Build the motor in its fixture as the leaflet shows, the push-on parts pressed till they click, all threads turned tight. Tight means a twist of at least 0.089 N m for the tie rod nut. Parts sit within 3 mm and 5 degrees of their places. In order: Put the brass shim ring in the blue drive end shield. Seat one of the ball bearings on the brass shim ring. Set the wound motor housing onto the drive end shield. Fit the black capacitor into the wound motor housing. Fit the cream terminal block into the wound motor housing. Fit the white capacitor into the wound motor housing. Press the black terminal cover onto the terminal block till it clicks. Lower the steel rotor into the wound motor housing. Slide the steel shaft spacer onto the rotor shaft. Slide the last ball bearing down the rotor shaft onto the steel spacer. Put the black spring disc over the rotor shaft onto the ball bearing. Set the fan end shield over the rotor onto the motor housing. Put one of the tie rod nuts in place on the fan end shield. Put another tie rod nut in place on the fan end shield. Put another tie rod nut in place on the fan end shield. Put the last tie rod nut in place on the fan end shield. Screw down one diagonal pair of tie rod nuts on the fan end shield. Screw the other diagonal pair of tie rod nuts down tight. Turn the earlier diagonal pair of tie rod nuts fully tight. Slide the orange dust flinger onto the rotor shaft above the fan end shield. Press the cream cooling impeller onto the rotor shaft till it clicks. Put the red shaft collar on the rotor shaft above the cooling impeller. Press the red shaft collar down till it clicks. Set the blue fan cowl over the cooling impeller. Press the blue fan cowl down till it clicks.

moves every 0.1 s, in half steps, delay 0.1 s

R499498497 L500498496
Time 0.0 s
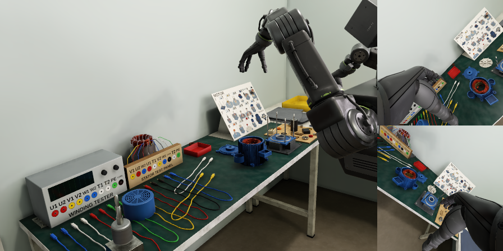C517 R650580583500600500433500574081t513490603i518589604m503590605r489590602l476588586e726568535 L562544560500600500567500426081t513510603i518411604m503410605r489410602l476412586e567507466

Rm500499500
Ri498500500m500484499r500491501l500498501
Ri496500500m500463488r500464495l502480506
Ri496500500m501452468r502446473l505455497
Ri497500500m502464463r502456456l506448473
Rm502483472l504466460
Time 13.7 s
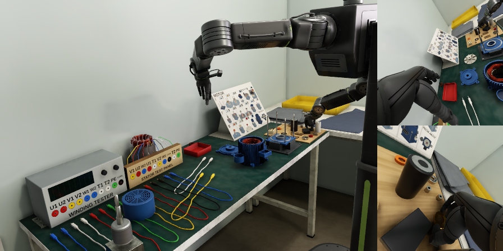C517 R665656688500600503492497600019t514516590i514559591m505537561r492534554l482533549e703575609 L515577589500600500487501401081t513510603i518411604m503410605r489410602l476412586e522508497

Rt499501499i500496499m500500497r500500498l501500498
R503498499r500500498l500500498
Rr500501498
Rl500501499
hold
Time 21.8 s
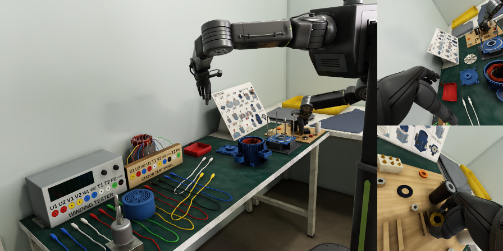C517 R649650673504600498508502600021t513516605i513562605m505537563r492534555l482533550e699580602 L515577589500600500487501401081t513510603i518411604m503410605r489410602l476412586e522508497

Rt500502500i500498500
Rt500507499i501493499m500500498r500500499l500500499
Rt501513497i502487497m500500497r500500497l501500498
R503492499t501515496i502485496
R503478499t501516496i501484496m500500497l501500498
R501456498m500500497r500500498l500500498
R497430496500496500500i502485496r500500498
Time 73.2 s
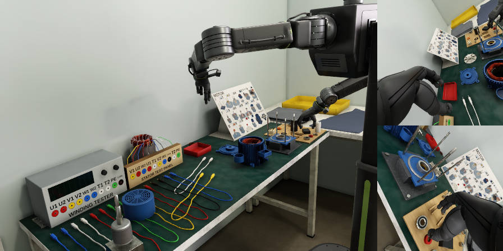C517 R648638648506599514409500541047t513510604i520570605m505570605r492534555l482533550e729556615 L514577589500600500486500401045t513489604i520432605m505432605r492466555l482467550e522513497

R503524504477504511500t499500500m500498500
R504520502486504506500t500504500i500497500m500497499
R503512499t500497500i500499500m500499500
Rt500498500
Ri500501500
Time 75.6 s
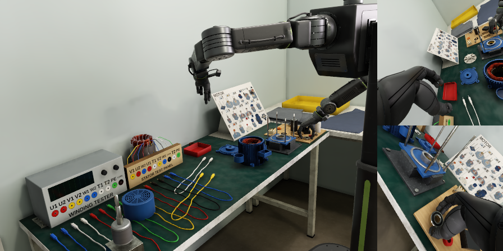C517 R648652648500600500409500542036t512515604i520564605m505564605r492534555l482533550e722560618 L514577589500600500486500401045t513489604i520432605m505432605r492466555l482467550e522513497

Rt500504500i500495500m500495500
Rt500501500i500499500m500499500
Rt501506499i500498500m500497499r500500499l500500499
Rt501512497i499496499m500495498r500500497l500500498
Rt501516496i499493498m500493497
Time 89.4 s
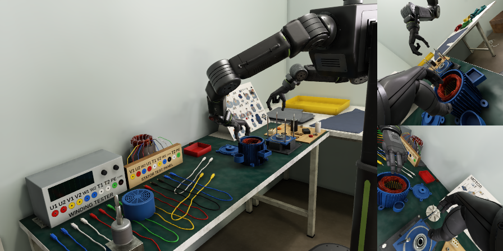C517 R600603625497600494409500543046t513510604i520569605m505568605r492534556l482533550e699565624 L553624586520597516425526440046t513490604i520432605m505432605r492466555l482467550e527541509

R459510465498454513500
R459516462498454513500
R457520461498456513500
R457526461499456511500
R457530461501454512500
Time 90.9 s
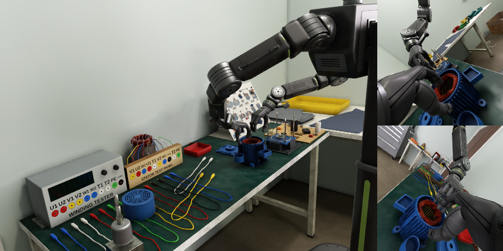C517 R574622602480597485418475448046t513510604i520569605m505568605r492534556l482533550e672565624 L554626586521597516423526441046t513490604i520432605m505432605r492466555l482467550e528543511

R497518492 L503498499
hold
R503500499
R503498499502500501500
hold
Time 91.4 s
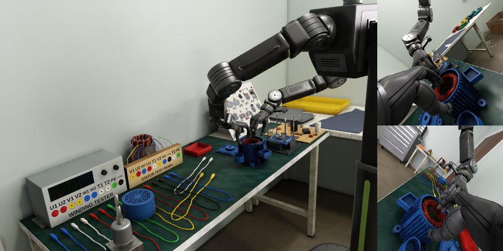C517 R573626600479597484423474442046t513510604i520569605m505568605r492534556l482533550e668567621 L554626586521597516423526441046t513490604i520432605m505432605r492466555l482467550e528543511

hold
hold
R504510502 L502510501
R505522503500502500500 L502520501499502502500
R504532502 L502532501
R504538502 L502536501
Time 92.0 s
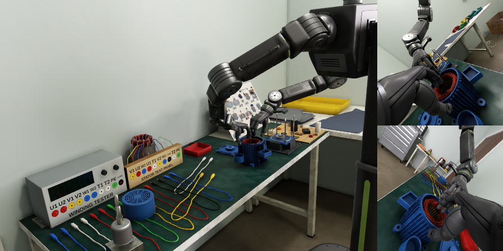C517 R573627601479597485423474442046t513510604i520569605m505568605r492534556l482533550e668567620 L554628586521597516423526441046t513490604i520432605m505432605r492466555l482467550e528544511

R503540499 L503540499
R503540499500500500500 L503538499500500500500
R503526499 L503526499
hold
R503504499
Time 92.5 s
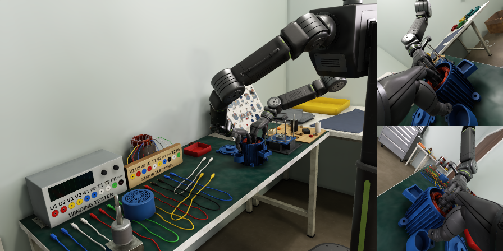C517 R573635601479597484423474442046t513510604i520569605m505568605r492534556l482533550e666570616 L554635586521597515423526442046t513490604i520432605m505432605r492466555l482467550e531549514

R503500499e496496505
hold
hold
hold
hold
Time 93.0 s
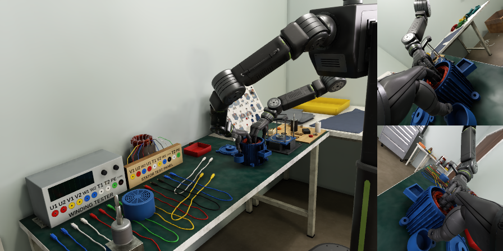C517 R573636601479597485423474442046t513510604i520569605m505568605r492534556l482533550e666570616 L554636586521597515423526442046t513490604i520432605m505432605r492466555l482467550e531550514

Rt500505500i500495500m500495500 Lt500494500i500505500m501505500
hold
Ri500495500m500495500 Li500505500m500505500
Rt500504500i500495500m500495500 Lt500496500i500505500m500505500
Rt500504500i500495500m500495500 Lt500497500i500506500m500505500
Ri500495500m501500500 Lt500497500i500501500m500499500
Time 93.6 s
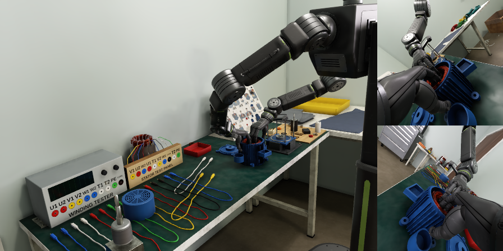C517 R573636601479597485423474442036t513515604i520563605m505563605r492534556l482533550e666570616 L554636586521597515423526442035t513484604i520437606m505437605r492466555l482467550e531550514

Rt500504500i500501500m500501500 Lt500497501m500499500
Rt500505499i499496499m500496498 Lt500494499i499505499m500504499
Rt501519495i499489497m499488496r500500498l500500498 Lt501481495i499514497m499513496r500500498l501500498
Rt503530489i498481495m499482494 Lt503469488i498520494m499518494
R503492499t504533486i498480494m499481493r500500497l501500498 L501492498t504467486i498521494m499519493r500500497
R503480499t504533486i498480494l501501498 L501482498t504466486i498522494m499519493l501500498
R503460499m500481493r500500498 L501462498r500500498
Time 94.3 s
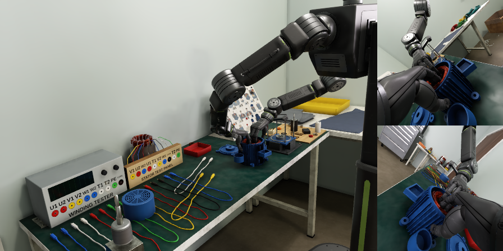C517 R573636601479597485423474442029t512520604i520561605m505561605r492534554l482533548e666570616 L554636586520597515423526442029t513480604i520439605m505439605r492466554l482467548e531550514

R503436499r500500498l500500498 L503436499i498522493r500500498l500500498
R504410500r500500498l500500498 L503410499t503466485r500500498l500500498
R507392499 L504392497
R507374499r500500498l500500498e517456551 L503384499r500500498l500500498
R506370501e514452549 L501370498e476432472
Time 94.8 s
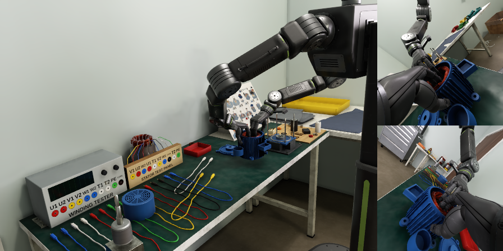C517 R572627601480597485423475442029t513520604i520561605m506561606r492534551l482533546e669566622 L554627586520597515423525442028t513481605i520440606m505440606r492466551l482467546e528542510

R505372503e508452546 L501370498e479434474
R506376501r500501498l500501499e508452542 L503372499r500499498l500499499e484440474
R516382508e514454540 L513380506e488450483
R530388521499496502500e524454538 L527388518501498498500e491458496
R549402537499494502500e539458535 L547404532501496498500e493470514
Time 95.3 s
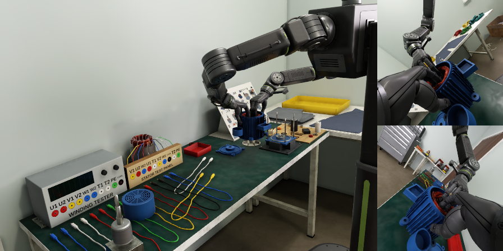C517 R573601601480597485422475442028t513520604i520561605m506561606r492534548l482534544e672556632 L554601587520597515423525442028t512480604i520440606m505439606r492466548l482466544e524529503

R565424554499492502500m498481492r499501499l500501499e552464530 L567424546501492498500e492482534
R575444566499490502500e562470524 L579444557503490499500e494490553
R581458571499490502500e566474519 L586458562503490499500e496492567
R585464573497490501500e566476515 L587464563503490499500e499490580
R585468573499490502500e564476511 L590466562503490499500e501486589
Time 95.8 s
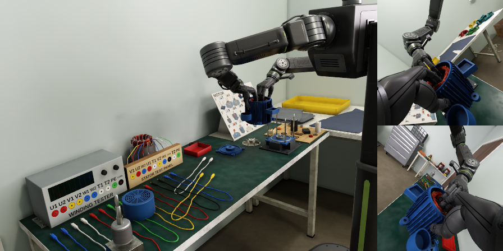C517 R585588612481597484426475438028t513520604i520561605m505561606r491535547l482535543e683549638 L566588597519597516426525438028t512480604i520440606m505439606r492466548l482466544e522525510

R585468573499488502500e561476507 L590468562503490499500e506480597
R585468573499490502500e557476506 L590468562503490499500e512472604
R585468573499490502500e554476504 L589468564503490499500e518468609
R585468573499490502500e549474504 L590468562503490499500e526474606
R583476572499490502500e542476501 L588474561503490499500e530496597
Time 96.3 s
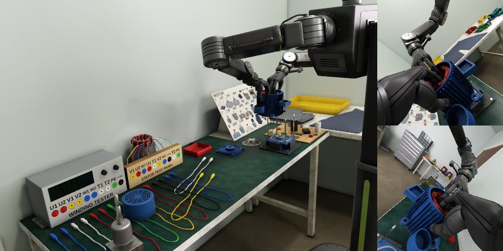C517 R601584627482597482430475433029t513520604i520561605m505561606r491535547l482535543e697545639 L584584611518597517430525433028t512480604i520440606m505439606r492466548l482466544e523520530

R579488570499490502500e534482499 L586488557503490499500e537526585
R565506554499492502500e521494497 L571506546503490499500e535544566
R543524534499494502500e508504497 L547526527e530548544
R523528516e497510496 L523528511e520536523
R509518504e492508498 L507516499e510520512
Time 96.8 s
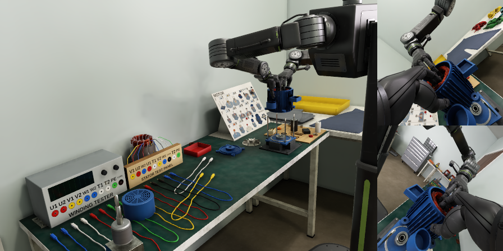C517 R616585641482597481435474429029t513520604i520561605m505561606r491535547l482535543e705542639 L600585623516597518435524428028t512480604i520440606m505439606r492466548l482466544e530525546

Re493502501 Le504506506
R502494496
hold
L503488495
hold
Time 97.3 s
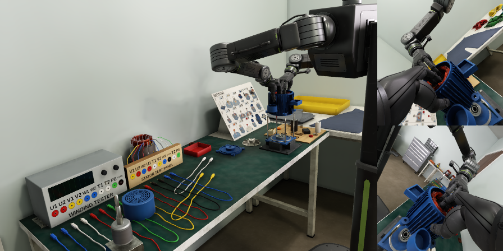C517 R617589641483597481435474428028t513520604i520561605m505561606r491535547l482535543e705543638 L601588624516597518435524428028t512480604i520440606m505439606r492466548l482466544e531528547

hold
Rt502532487r500501500 Lt505466485m500519491r500499499l500499499
hold
hold
hold
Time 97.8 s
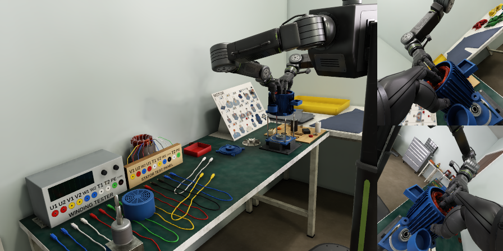C517 R617589642483597481435474428029t512520604i520561605m505561606r491536547l482535543e705543638 L601589624516597518435524428028t513480604i520440606m507439606r492465547l482465543e531528547

R499490497498496499500 L500490491502498496500
R495492496499494497500 L499494488500494496500
R495498496499494497500 L499500488
R497504496 L501504489
R500508496 L502508492
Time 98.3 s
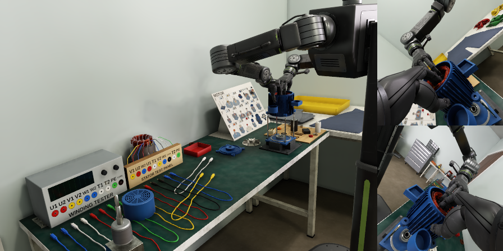C517 R616590641485597480437475427029t512520604i520561605m505561606r491536547l482535543e703544638 L601590623517597518437524426028t513480604i521440606m507439606r492465547l482465543e531530546

R502510496 L502510492504500497500
R504510497 L501510494
R503512499 L501510494
R501520498 L501518494
R501528498 L501528494
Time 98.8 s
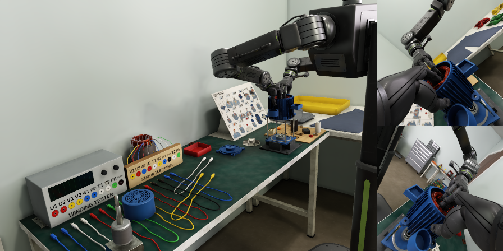C517 R616595641485597480437475426029t512520604i520561605m505561606r491536547l482535543e702545638 L601594623518597518438525426028t513480604i521440606m507439606r492465547l482465543e531533545

R501540498 L501540494
R501550498 L501550494
R503558499 L501556494
R501560498e474524490 L501558494
R502560496e471524490 L501558494
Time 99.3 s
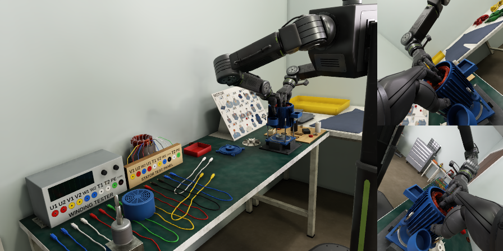C517 R616605641485597480437475426029t512520604i520561605m505561606r491536547l482535543e699550636 L601605623518597518438525426028t514480604i520440606m507439606r492465547l482465543e534539546

R502558496e471524490 L501558494
R501556498e469524490 L501554494
R501550498e469522490 L501548494
R503536499e475518492 L501536494
R504524497e480514495 L501522494
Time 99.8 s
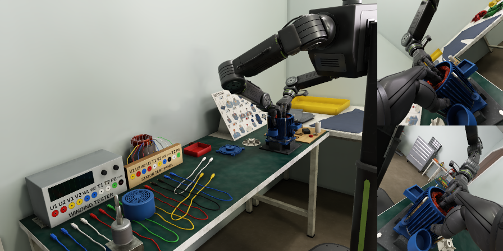C517 R616620641485597479437475426029t512520604i520561605m505561606r491536547l482535543e694555633 L601620623518597518438525426028t514480604i520440606m507439606r492465547l482465543e538545547

Re487508498 L501508494
R501498498
hold
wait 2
R501498498t502517495i499489497m500489496 L502500496t502482495i499511498m498510497
Rt499500500i500499500m500499500 Lt501500500i500501500m500501500
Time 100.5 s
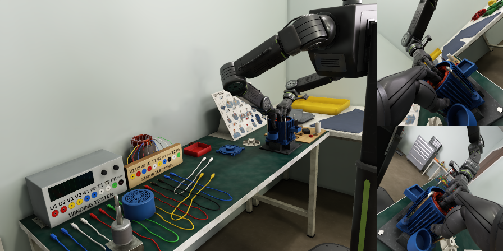C517 R616624641485597480437475427028t512520604i520561605m505561606r491536547l482535543e692557632 L601623623518597518438525426028t513480604i520440606m507439606r492465547l482465543e540547548

Rt500499500i500501500m500501500 Lt500501500i500499500m500499500
Rt500499500i500502500m500502500 Lt500501500i500499500m501499500
Rt500499500i500502500m500502500 L502500496t500501500i500498500m500498500
Rt500498500i500502500m500502500 Lt500502500i500498500m500498500
Rt500490500i500508500m500507500r500499503l500499503 Lt500509500i500493499m499493499r500501503l500501503
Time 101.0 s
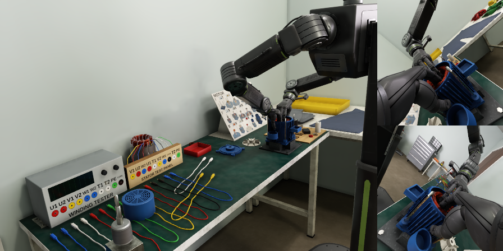C517 R616624641485597480437475427034t512518604i520564606m506564606r491536547l482535543e692557632 L601624623518597519438526426033t513483605i521437606m507437606r492465547l482465543e540547549

Ri500508500m500507499 Lt500508500i499495499m499494499
Rt500493500i500505500m500504499r500498506l501498505 Lt499505500i499497499m499498499r500501506l500501505
Ri500500499l500500503
R501482498t501500500i500498500r500500503 L501480498t500499500i500501500m499501500r500501503
R501452498i500499500r500500502l500500501 L502452496t500499500r500500502l500500501
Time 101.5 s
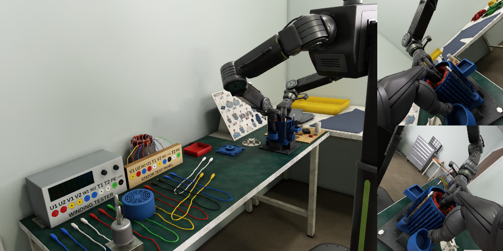C517 R616624641485597480437474427050t512509604i520571606m506570605r491534552l482534547e692557632 L601624623518596519438526426046t513490605i520432605m506432605r492466552l482466547e540547549

R501424498r500500502l500500501e528466520 L502422496r500500502l501501502
R502406496500502500500 L500400496
R507414504499510497500l500500501 L487396494497496501500
R515436519499522493500 L468406489496492500500e462436482
R524464534499532488500 L439422484493486501500
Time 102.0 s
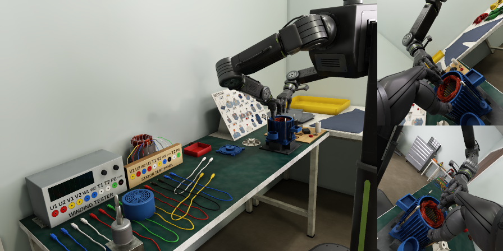C517 R616610641485597480436475428049t513509604i520570606m506570605r492534555l481534549e698551635 L600609623518597519438526426044t513489605i520432605m505432605r492466555l482467550e535541546

R531488546500540487500 L409438476490482502500
R534504552502544487500 L388450470488480503500
R537514556502546487500 L376456466487480505500
R539520561503546488500 L373458464488480505500
R542524565504544487500 L374460463488478505500
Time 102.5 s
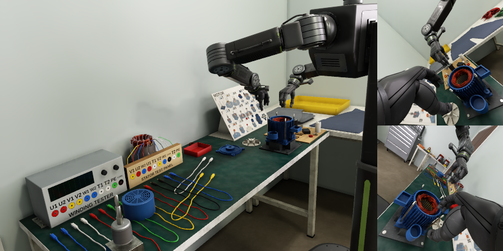C517 R622607651488598484416482449049t513509604i520570606m506570605r492534555l481534549e706547635 L581596618514598514447519417044t513489605i520432605m505432605r492466555l482467550e526526536

R543528568504546487500 L374462461489478504500
R544532570506546487500 L374462456491480505500e483458429
R545536573507546490500e512494499 L374464452491480505500
R545536573507546490500 L376464448492480507500
R545536571507546490500 L378466445492480507500
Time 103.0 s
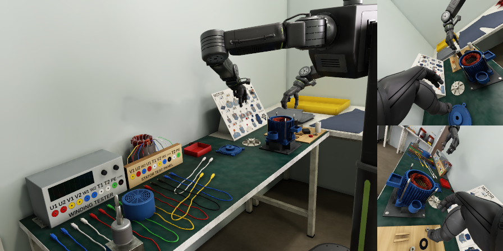C517 R631613666493599490403491479049t513509604i520570606m506570605r492534555l481534549e711547635 L554588609509599509460512409044t513489605i520432605m505432605r492466555l482467550e521515520

R541536567507546490500 L380468441491480509500
R538538563509546491500 L380470439489478508500
R536538558509546491500 L382468440489476508500
R532544549508542493500 L389470444489474508500
R525552539507538495500 L404474451492476507500
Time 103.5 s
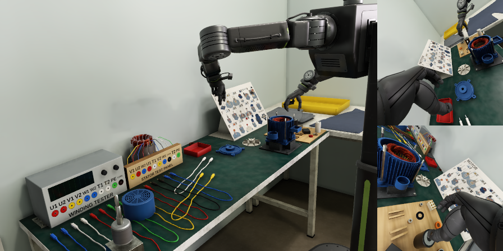C517 R639621680497600496400498509049t513509604i520570606m506570605r492534555l481534549e711547634 L531582598503600504473505404044t513489605i520432605m505432605r492466555l482467550e521512504

R517548524506528496500 L431480464496482505500
R510530512 L461488479
L485494490499496502500
L497498496
R501500498
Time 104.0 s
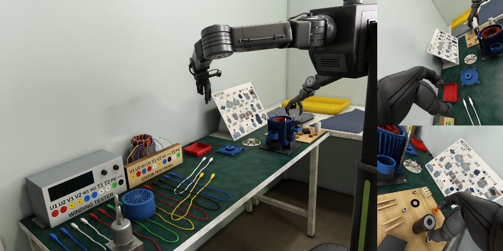C517 R643629687500600500405500530049t513509604i520570606m506570605r492534555l481534549e709549633 L514577590500600500486500401044t513489605i520432605m505432605r492466555l482467550e522511498

hold
L503498499
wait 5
R499498497
hold
hold
hold
R501518498t500499500i500501500m500501500
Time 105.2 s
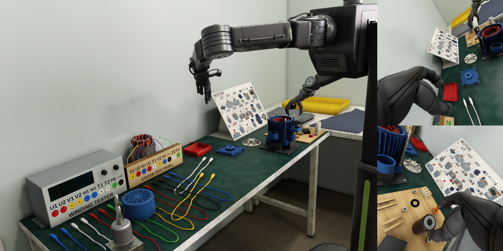C517 R643630687500600500405500530049t513509604i520570606m506570605r492534555l481534549e709550633 L514577590500600500486500401044t513489605i520432605m505432605r492466555l482467550e522511498

R502536496
R502546496
R502546496
R501538498
R501532498
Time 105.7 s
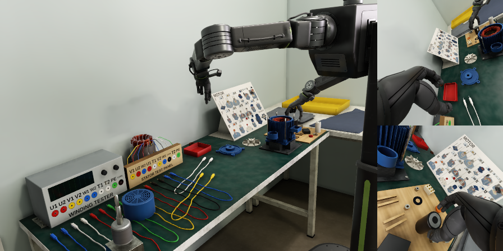C517 R643636687500600500405500530050t513508604i520571606m506571605r492534555l481534549e705554632 L514577590500600500486500401044t513489605i520432605m505432605r492466555l482467550e522511498

R501520498
hold
hold
hold
Rt500504500i500498500m500497500l501499501
Rt500506500i500495500m500495500
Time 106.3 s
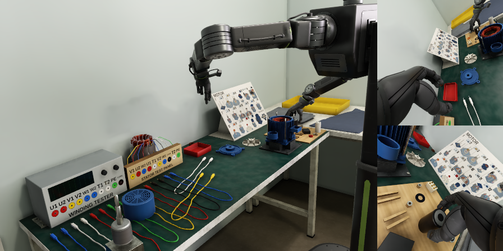C517 R643641687500600500405500530050t513508604i520571606m506571605r492534555l481534549e701557631 L514577590500600500486500401044t513489605i520432605m505432605r492466555l482467550e522511498

hold
Rt500505500i500495500m500495500
Rt500504500i500495500m500495500
Rt500504500i500495500m500495500
Rt500499500i500499500m500498500
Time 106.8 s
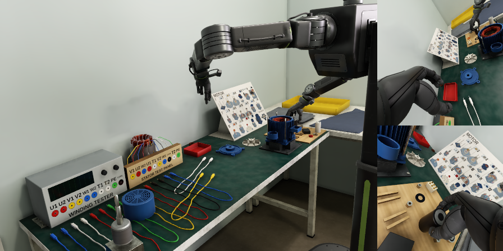C517 R643641687500600500405500530038t513514604i520564606m506564605r492534555l482533550e701557631 L514577590500600500486500401044t513489605i520432605m505432605r492466555l482467550e522511498

Rt500508499i500497499m500497499l500500499
Rt501517497i499493499m499493498r500500498l500500498
Rt502524494i499489498m499490497
R501496498t502522495r500500497l501500498
R501478498t502522494i499487497m500488496l501501498
R501456498r500500498
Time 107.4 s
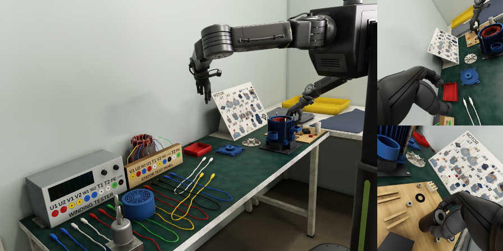C517 R643641687500600500405500530034t513517604i520563605m505563605r492534553l482533548e701557631 L514577590500600500486500401044t513489605i520432605m505432605r492466555l482467550e522511498

R497426492t501522494r500500498l500500498e546450520
R487404480499498502500r500500498l500500498
R475390459499496502500
R461388439499492502500r500500498l500500498
R452392421500492500500
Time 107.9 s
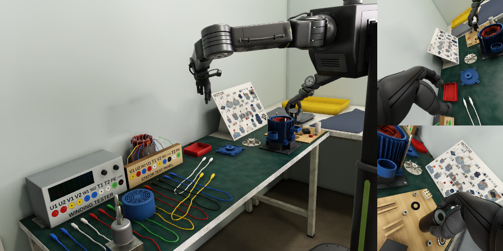C517 R642628685500600500405500530033t513517604i520562605m505562605r492534550l482534545e711547634 L514577590500600500486500401044t513489605i520432605m505432605r492466555l482467550e522511498

R446398409500492500500
R445406402499494502500m500489497r500501498l500501499
R444412397499494502500
R444420392
R441426389
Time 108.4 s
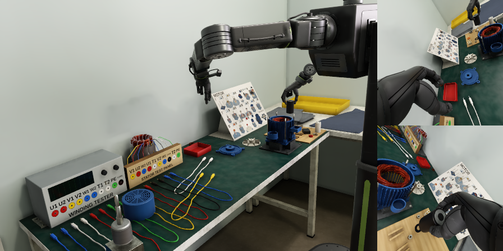C517 R630605666499600501403499525033t513517604i520562605m505562605r492534548l482534543e719537635 L514577590500600500486500401044t513489605i520432605m505432605r492466555l482467550e522511498

R437432387
R432438384498502499500r500501500e464512514
R427448384498504499500e443522517
R422456386498506499500e427530518
R417470388497508501500
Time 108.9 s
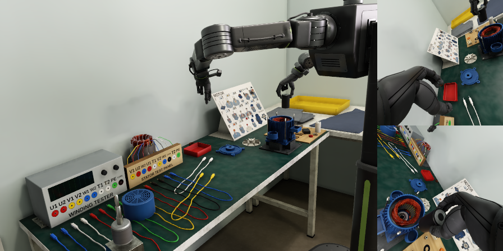C517 R617591643500600501403500525033t513517604i520562605m505562605r492535547l482535543e714539637 L514577590500600500486500401044t513489605i520432605m505432605r492466555l482467550e522511498

R413482391497508501500
R417502401499510502500
R423522416499510502500
R446548442499508502500
R467566466500506500500
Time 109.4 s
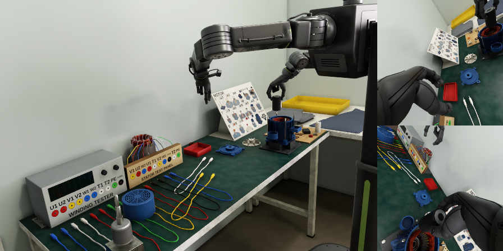C517 R599589621500600500405500531033t513517604i520562605m505562605r492535548l482535543e693549637 L514577590500600500486500401044t513489605i520432605m505432605r492466555l482467550e522511498

R487584485
R498590495e498532477
R504590497e502528479
R504582500e503524481
R504556500t503523494r499501499
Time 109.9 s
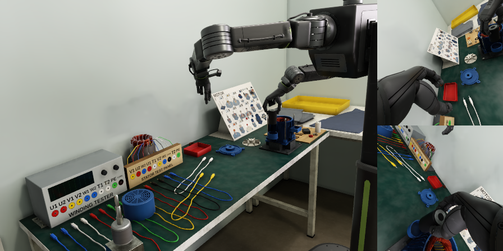C517 R594606617500600499406501534033t513517604i520562605m505562605r492535548l482535543e689558632 L514577590500600500486500401044t513489605i520432605m505432605r492466555l482467550e522511498

R503528499
hold
hold
hold
hold
hold
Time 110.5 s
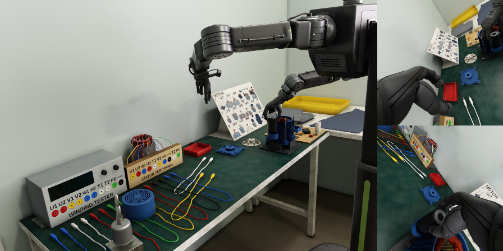C517 R594614617500600500406500534033t513516605i520562605m505562605r491536547l482535543e689560630 L514577590500600500486500401044t513489605i520432605m505432605r492466555l482467550e522511498

hold
hold
R504498502
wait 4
R505502498
R506508496501500498500
R506514496
